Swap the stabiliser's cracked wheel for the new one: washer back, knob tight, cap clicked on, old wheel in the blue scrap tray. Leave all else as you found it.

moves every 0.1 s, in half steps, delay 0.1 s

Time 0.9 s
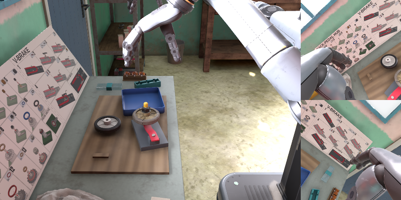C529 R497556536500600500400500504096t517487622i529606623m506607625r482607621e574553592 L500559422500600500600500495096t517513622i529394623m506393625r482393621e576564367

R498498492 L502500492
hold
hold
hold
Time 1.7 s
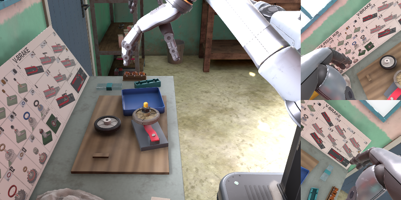C529 R496556535500600500400500503096t517487622i529606623m506607625r482607621e573553592 L500559421500600500600500496096t517513622i529394623m506393625r482393621e577564366

Lr500504501
Lr502523500
Lr505557482
Lr505560457
Lr503541450
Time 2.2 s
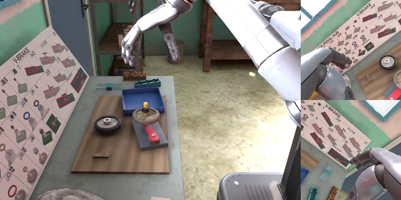C529 R496556535500600500400500503096t517487622i529606623m506607625r482607621e573553592 L500559421500600500600500496096t517513622i529394623m506393625r486435615e577564366

hold
hold
Lr500500494
R500500498 L500502502500502500500t500496501i500503501m500504500r500499496
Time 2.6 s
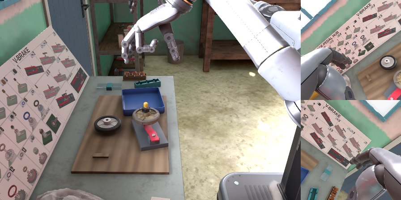C529 R497556535500600500400500503096t517487622i529606623m506607625r482607621e573553592 L500559421500600500600500496096t517513622i529394623m506393625r487461571e577564366

L497512516500508500500t500491502i499509501m500509500
L494528534500516500500t500489501i499511501m500512500
L491552550500518500500t500489501i499512500m500512500
L489574559500518500500t500488500i499511500m500512500
